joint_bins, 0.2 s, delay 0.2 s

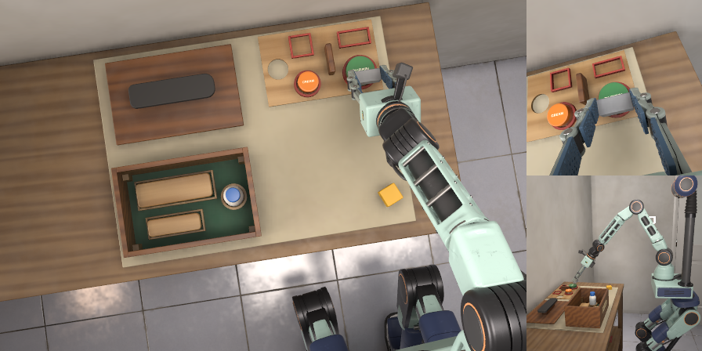R joints 12 26 10 115 139 -5 39, 627 -41 91, 58 -3 -81, -6 -100 0, 50. Torso joints 241. Base. Camera 389 236 1406, 7 -3 -100, -22 -98 1

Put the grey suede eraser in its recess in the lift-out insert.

129 147 133 103 127 120 124 75 128 128 128 128
